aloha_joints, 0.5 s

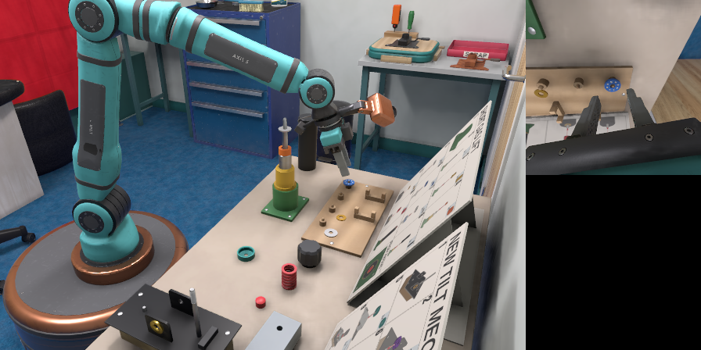R joints -2 8 105 -3 45 7, 797 19 71, 36 -2 -93, 6 100 0, 41. Camera 781 -970 606, -18 85 -50, 98 19 -3
[-0.036, 0.148, 1.835, -0.044, 0.785, 0.121, 0.38]

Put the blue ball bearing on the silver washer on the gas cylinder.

[-0.034, 0.176, 1.842, -0.045, 0.750, 0.122, 0.38]
